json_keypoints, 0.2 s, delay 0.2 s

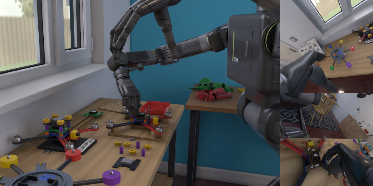R 445 -159 842, 0 0 -100, -43 90 0, 4, tips 14 37 124, 24 56 126, 6 55 125, -10 41 65, -22 39 58. L 450 386 1136, 0 0 -100, -100 0 0, 96, tips 15 12 123, 21 -106 124, 4 -106 125, -13 -107 122, -28 -104 102. Camera 509 978 1194, -8 -97 -23, -100 8 2
{"right": {"points": [445.2, -158.6, 961.7, 450.2, -170.0, 841.7, 439.9, -148.2, 841.7], "thumb": [14.4, 36.8, 124.3], "index": [24.2, 56.5, 125.7], "middle": [6.3, 55.4, 125.2], "ring": [-9.9, 40.5, 64.9], "little": [-21.5, 39.4, 58.5]}, "left": {"points": [449.8, 386.1, 1255.9, 391.6, 386.0, 1136.0, 507.6, 386.1, 1135.8], "thumb": [15.1, 12.0, 123.1], "index": [21.1, -105.7, 124.2], "middle": [4.0, -106.2, 125.3], "ring": [-12.5, -106.9, 121.6], "little": [-28.1, -104.4, 102.2]}}

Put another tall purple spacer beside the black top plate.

{"right": {"points": [445.7, -158.9, 990.4, 449.8, -168.5, 870.4, 441.3, -150.4, 870.3], "thumb": [16.4, 50.8, 119.7], "index": [22.2, 49.4, 122.8], "middle": [5.6, 49.4, 122.4], "ring": [-9.8, 40.5, 60.4], "little": [-20.9, 39.4, 54.8]}}
